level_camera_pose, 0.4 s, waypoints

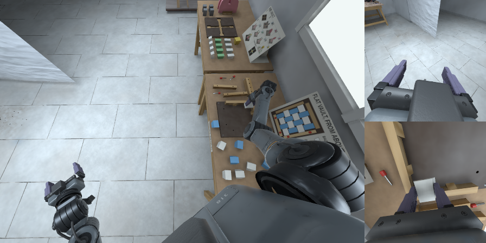R 526 826 468, 0 100 0, -100 0 -4, 45. L -508 570 -25, -72 44 55, 66 17 73, 94. Base. Head -36 69. Camera 926, 0 93 36, 100 0 0
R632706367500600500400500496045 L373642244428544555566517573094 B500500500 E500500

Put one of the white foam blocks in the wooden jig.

R631708368500600500400500498035 L373642244429544554566517573094
